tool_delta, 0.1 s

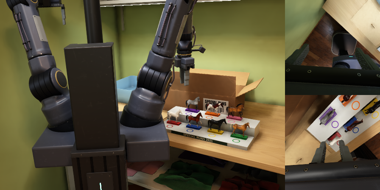R 182 350 1296, 1 100 2, 31 2 -95, 31. L -447 62 1437, 0 100 0, 100 0 4, 110. Base. Camera 565, -1 30 95, 100 4 0

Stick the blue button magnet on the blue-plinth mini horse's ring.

R521499487500499461500 L500500500500500500500 B500500500
